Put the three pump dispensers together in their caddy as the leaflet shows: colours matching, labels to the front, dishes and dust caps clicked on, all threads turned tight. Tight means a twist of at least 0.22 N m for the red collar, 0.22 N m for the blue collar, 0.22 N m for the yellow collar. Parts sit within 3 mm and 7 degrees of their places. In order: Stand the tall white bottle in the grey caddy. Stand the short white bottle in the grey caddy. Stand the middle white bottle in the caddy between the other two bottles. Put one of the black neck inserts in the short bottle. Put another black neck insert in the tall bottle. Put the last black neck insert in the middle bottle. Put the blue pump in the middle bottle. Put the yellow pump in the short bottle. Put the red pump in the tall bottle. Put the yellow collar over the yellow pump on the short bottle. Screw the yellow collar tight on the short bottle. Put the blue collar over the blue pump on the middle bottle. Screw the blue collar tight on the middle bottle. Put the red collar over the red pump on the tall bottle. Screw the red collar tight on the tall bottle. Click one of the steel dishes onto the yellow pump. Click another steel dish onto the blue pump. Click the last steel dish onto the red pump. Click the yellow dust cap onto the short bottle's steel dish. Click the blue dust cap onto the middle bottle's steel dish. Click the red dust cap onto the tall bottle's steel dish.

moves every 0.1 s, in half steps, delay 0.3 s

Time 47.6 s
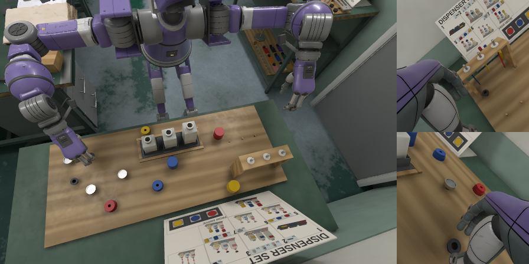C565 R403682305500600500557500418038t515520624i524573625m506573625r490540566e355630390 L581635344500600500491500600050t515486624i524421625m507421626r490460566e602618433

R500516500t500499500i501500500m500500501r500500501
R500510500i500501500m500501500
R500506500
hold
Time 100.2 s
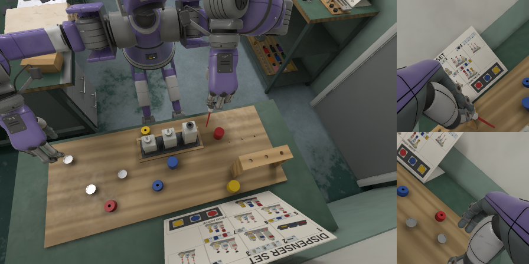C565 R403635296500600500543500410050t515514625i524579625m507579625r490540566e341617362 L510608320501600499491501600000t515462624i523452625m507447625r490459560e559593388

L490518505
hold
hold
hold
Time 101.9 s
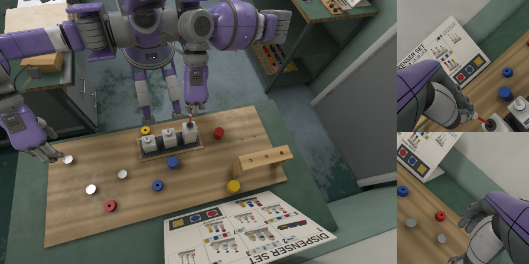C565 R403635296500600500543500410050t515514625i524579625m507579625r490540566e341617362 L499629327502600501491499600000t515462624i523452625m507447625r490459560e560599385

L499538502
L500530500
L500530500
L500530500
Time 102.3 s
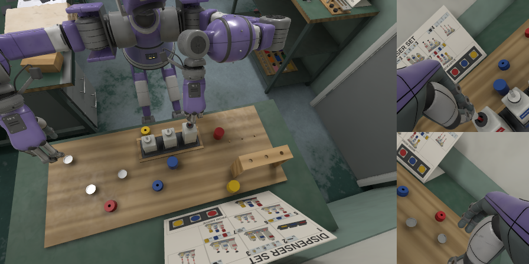C565 R403635296500600500543500410050t515514625i524579625m507579625r490540566e341617362 L498641327503600502491499600000t515462624i523452625m507447625r490459560e562603385

L500530500
L500524500
L500516500
L500510500
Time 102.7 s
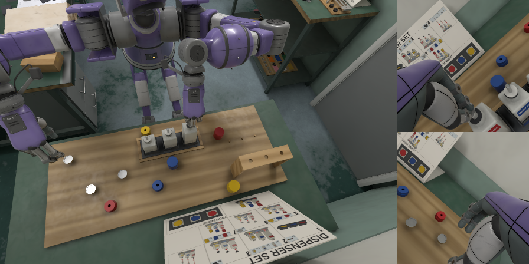C565 R403635296500600500543500410050t515514625i524579625m507579625r490540566e341617362 L498646327503600501491499600000t515462624i523452625m507447625r490459560e563607384

L500508500
hold
hold
hold
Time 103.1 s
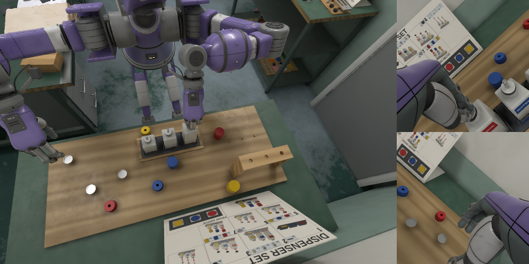C565 R403635296500600500543500410050t515514625i524579625m507579625r490540566e341617362 L498651327503600501491499600000t515462624i523452625m507447625r490459560e563609384

R518508516500486500500t500495500i500505500m500506500 L500498500500498500500t500498499i500499500m500502499
R541520533500472500500t500492500i500508500m500508500 L500498500500496500500t500501500i500499500m500501500
R561532547500456500500 Lm500499500
R573538557500446500500 Lt500501500i500497501m500498500
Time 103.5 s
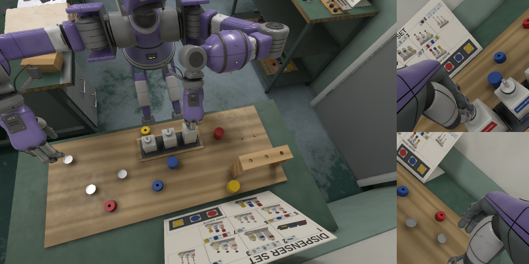C565 R403635296500600500543500410050t515514625i524579625m507579625r490540566e341617362 L498651327503600501491499600000t515462624i523452625m507447625r490459560e563609384

R581544565501440498500 Lt500501500i501495502m500497500
R583548566501438498500 Lt500502500i501491503m500497500
R582550563501438498500 Lt501508500i502483500m500491499r500501502
R580552563500438500500e521498471 L500496500t501513500i500477498m500485498r500501504
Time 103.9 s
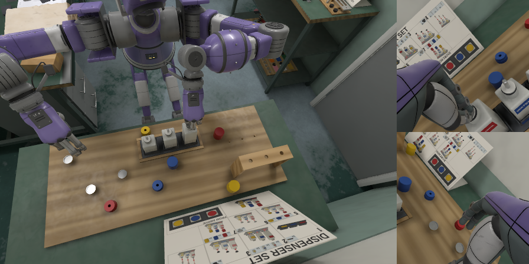C565 R414640304499600500566500425065t515507625i524587625m507587625r490540566e341619362 L498651327503600502489499599000t515464624i522454624m507445626r490459560e563609383

R576556560500440500500 L506476502t500517500i500479499m500482499r500501504e502486509
R576562560501442498500 L516456503t500517500i500482500m500485500r500500503e507480519
R571570556502444499500 L548452508t500510500i500491501r500500502e525486545
R564576552502446499500 L582462513499500502500t500503500
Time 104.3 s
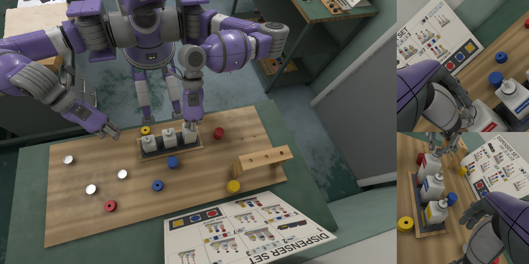C565 R431651317499600500592500460065t515507625i524587625m507587625r490540566e344620357 L498651327503600502489499599020t515472624i524438625m507435625r490460562e563608383

R559582546501448498500 L603468519
R549584539501454498500 L608470521499502502500
R529574523500466500500 L609474519
R512558510500478500500 L609480519
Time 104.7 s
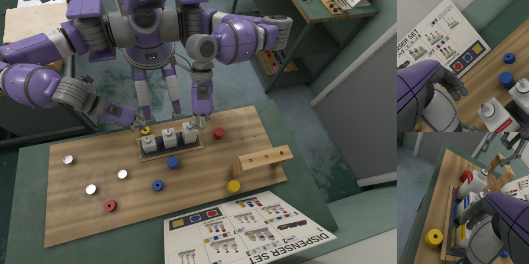C565 R445664329499600500600501499065t515507625i524587625m507587625r490540566e351621348 L507642328503600501489499599051t515486624i523420626m507421625r490460565e567606392

R502532501 L609484519499500502500
L609488519e518524574
R500500500500500500500 L605492518499502502500e512520566
L599494518e507516554
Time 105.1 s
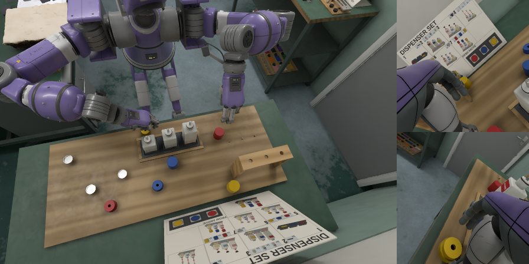C565 R452679334500600500597500525065t515507625i524587625m507587625r490540566e358628341 L529637332502600501490499599050t515486624i523420626m507420625r490460566e575612409

L581494515
L559496511500500500500
L530500505
L510500501
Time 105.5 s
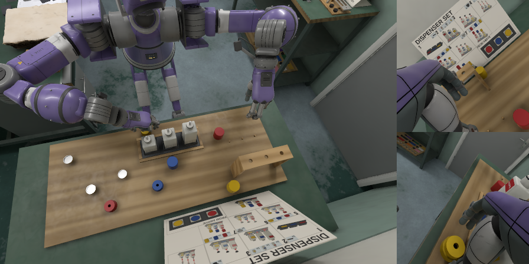C565 R452681334500600500596500526065t515507625i524587625m507587625r490540566e358628341 L551635336500600500491500600050t515486624i523420626m507420625r490460566e578617422

hold
hold
R498510499t500505500i500495500m500495500
R496522499
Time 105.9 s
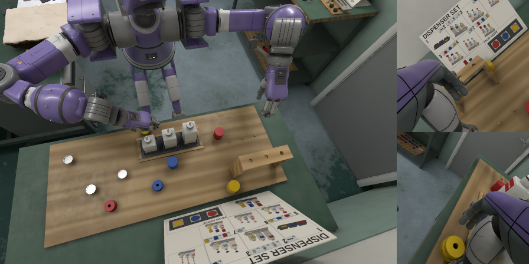C565 R452681334500600500597500526065t515507625i524587625m507587625r490540566e358628341 L559635337500600500491500600050t515486624i523420626m507420625r490460566e579618426

R497530497i500495500m500495500
R497530497498500499500t500504500i500495500m500495500
R498520499t500504500i500495500m500495500
R500512500t500504500i500495500m500495500
Rt500504500i500495500m500495500
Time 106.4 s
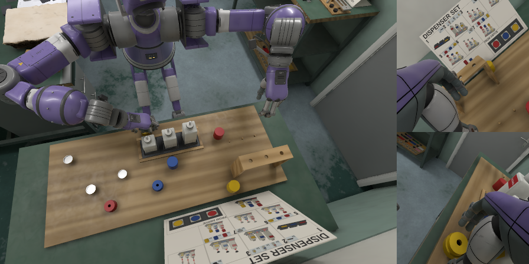C565 R452684334500600500597500526056t515511625i524582625m507582625r490540566e358630342 L559635337500600500491500600050t515486624i523420626m507420625r490460566e579618426

Rt500504500i500495500m500495500
Rt500504500i500495500m500495500
Rt500504500i500495500m500495500
Rt500505500i500495500m500495500
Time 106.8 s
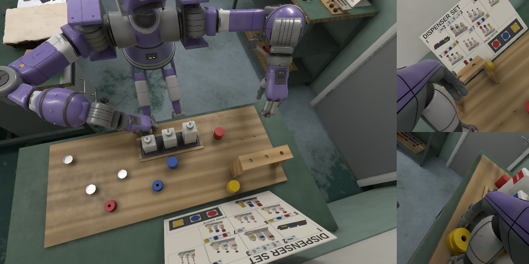C565 R452688334500600500597500526045t515516625i524576625m507576625r490540566e358631342 L559635337500600500491500600050t515486624i523420626m507420625r490460566e579618426

R500496500t500501500i500499500m500499500
R500478500t500508498i500498499m500497498r500500499
R500452500t501516496i499494498m499494497r500500497e500476500
R502426494t501520496i499491498m499491497e502464499
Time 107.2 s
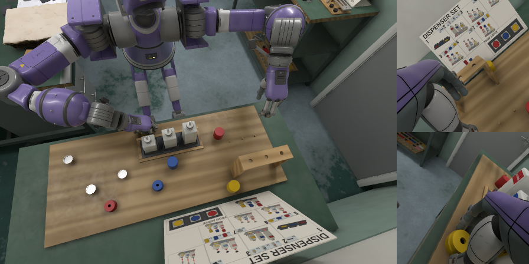C565 R452688334500600500597500526038t515518625i524571625m507571626r490540566e358631342 L559635337500600500491500600050t515486624i523420626m507420625r490460566e579618426

R505408489r500500497e503460497
R509400484i499490498m500490497r500500497e510462493
R511400478e518464487
R516402465t502518496r500500497e528464483
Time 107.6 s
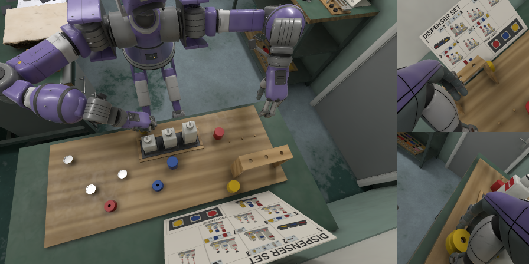C565 R452679333500600499597500526035t515521624i524570625m506570625r490540563e358627342 L559635337500600500491500600050t515486624i523420626m507420625r490460566e579618426

R522418452e538466478
R529444436r500501497e546478472
R533474430e550486471
R523510450
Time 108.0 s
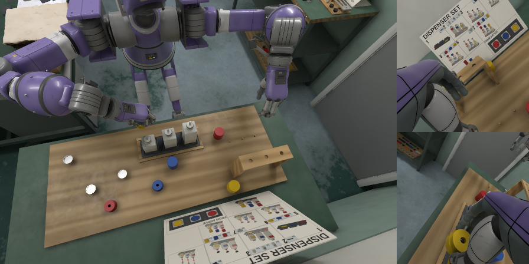C565 R454659329500600499597500526034t515521624i524570625m506570625r490540560e361619340 L559635337500600500491500600050t515486624i523420626m507420625r490460566e579618426

R508532481r500501499
R499528498
hold
Rr500501499
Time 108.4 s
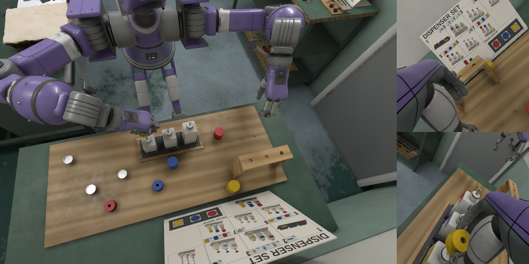C565 R460652317500600500596500526034t515521624i524570625m506570625r490541557e370616334 L559635337500600500491500600050t515486624i523420626m507420625r490460566e579618426

hold
hold
R502504499502500501500
R504508495504500501500
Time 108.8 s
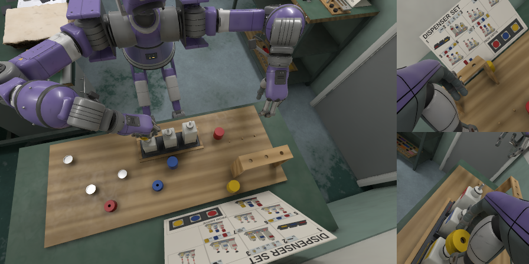C565 R459656316500600500597500526034t515521624i524570625m506570625r490543556e370618334 L559635337500600500491500600050t515486624i523420626m507420625r490460566e579618426

R504512495
R502512499502500501500
R501512502
R499512502
R500512500
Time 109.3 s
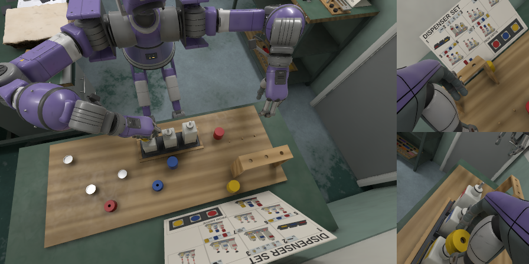C565 R460657316500600501597500526034t515521624i524570625m506570625r490543556e371619334 L559635337500600500491500600050t515486624i523420626m507420625r490460566e579618426

R500512500
R500512500
R500512500
R500512500
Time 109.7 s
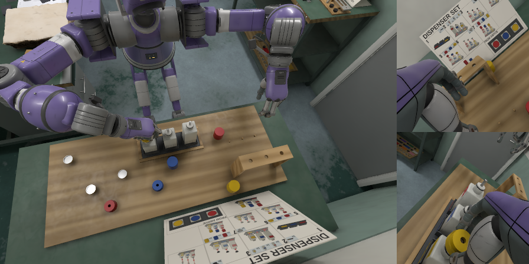C565 R460659316499600502597500526034t515521624i524570625m506570625r490543556e371620334 L559635337500600500491500600050t515486624i523420626m507420625r490460566e579618426

R500512500
R500512500
R500512500
R500512500
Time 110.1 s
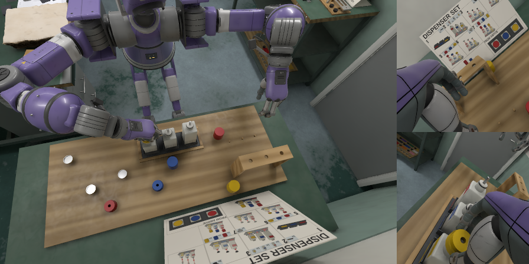C565 R460662316499600502597500526034t515521624i524570625m506570625r490543556e370621333 L559635337500600500491500600050t515486624i523420626m507420625r490460566e579618426

R500510500
R500508500
hold
hold
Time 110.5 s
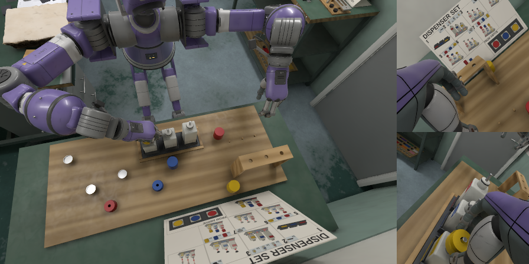C565 R460664316499600502597500526034t515521624i524570625m506570625r490543556e370622333 L559635337500600500491500600050t515486624i523420626m507420625r490460566e579618426

R500500500
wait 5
R501500498500522500500t502522494i498489497m500490497
R501500498500548500500t502527492i497486496m500488496
R499502498500574500500t503528492m500487496
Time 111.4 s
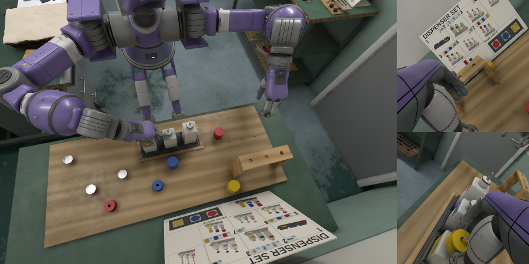C565 R460665316499600502597500526034t515520624i524570625m506570625r490543556e370623333 L559635337500600500491500600050t515486624i523420626m507420625r490460566e579618426

R499502498500588500500
R499502498500596500500i498485496
R499502498500596500500
R499502498500598500500
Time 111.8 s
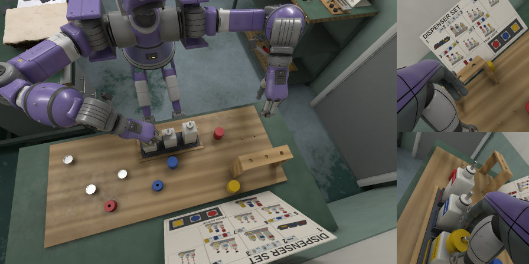C565 R460665315500600502599500489034t515521624i523570625m506570625r490543556e366621336 L559635337500600500491500600050t515486624i523420626m507420625r490460566e579618426

R499502498500606500500
R499504498500608500500
R499504498500610500500e586474462
R497502497501610502500
